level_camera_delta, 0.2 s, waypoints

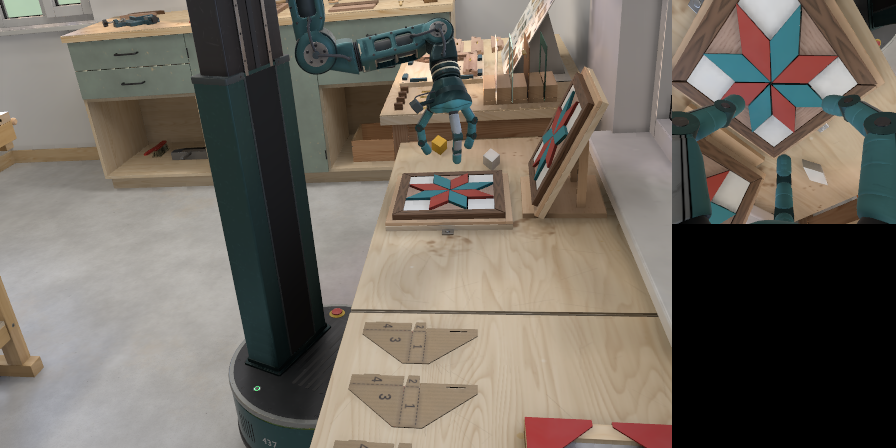R 198 516 1397, 1 100 -1, -9 1 100, 89, tips 0 -54 153, 45 26 153, -45 26 153. Base. Camera 635, -5 43 90, 99 11 0

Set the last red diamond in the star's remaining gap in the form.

R463471478501500501505t500498500i502502500m498502500 B500500500
